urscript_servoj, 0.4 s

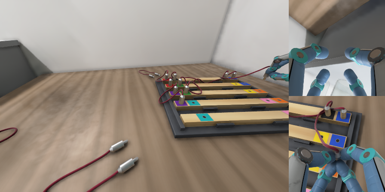R joints 0 63 8 121 61 -62 147, 464 -430 87, 69 20 -70, -31 -79 -53, 1, tips 0 -11 120, 14 0 122, 0 4 116, -5 0 117. L joints 124 102 -120 123 -107 65 -118, 464 459 212, 52 23 -82, -81 -16 -56, 34, tips 0 24 123, 24 0 123, 0 -24 123, -24 0 123. Torso joints 366. Base. Head -3 32. Camera 167 -5 199, 85 -4 -52, -5 -100 0
servoj([-0.0059, 1.0982, 0.1479, 2.1077, 1.0690, -1.0779, 2.5671]) # right
rq_move(252) # right
set_thumb([0.000, -0.011, 0.120]) # right
set_index([0.014, 0.000, 0.122]) # right
set_middle([0.000, 0.004, 0.116]) # right
set_ring([-0.005, 0.000, 0.117]) # right
servoj([2.1637, 1.7726, -2.0910, 2.1549, -1.8719, 1.1271, -2.0520]) # left
rq_move(186) # left
set_thumb([0.000, 0.024, 0.123]) # left
set_index([0.024, 0.000, 0.123]) # left
set_middle([0.000, -0.024, 0.123]) # left
set_ring([-0.024, 0.000, 0.123]) # left
set_torso([0.366])
set_base([0.000, 0.000, 0.0000])
set_head([-0.0523, 0.5501])

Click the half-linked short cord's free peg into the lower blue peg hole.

servoj([0.0539, 1.0702, 0.0958, 2.0512, 1.0633, -1.0556, 2.5414]) # right
rq_move(255) # right
set_thumb([0.000, 0.017, 0.094]) # right
set_index([-0.027, 0.000, 0.075]) # right
set_middle([0.000, -0.028, 0.081]) # right
set_ring([0.028, 0.000, 0.079]) # right
servoj([2.1629, 1.7707, -2.0912, 2.1531, -1.8715, 1.1261, -2.0519]) # left
rq_move(185) # left
set_index([0.024, 0.000, 0.124]) # left
set_middle([0.000, -0.023, 0.123]) # left
set_ring([-0.024, 0.000, 0.124]) # left
set_base([0.000, 0.000, 0.0004])
